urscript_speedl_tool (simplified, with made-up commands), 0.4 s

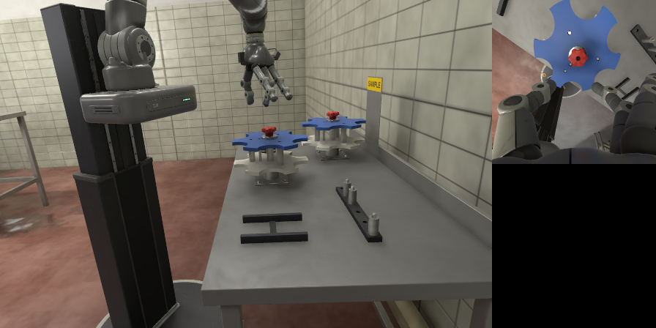R 34 104 1045, 0 100 0, 55 0 -83, 66, tips 0 -46 176, 30 123 158, 0 44 178, -30 125 157. Base. Camera 401, -2 30 95, 100 7 0

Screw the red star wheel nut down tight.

halt
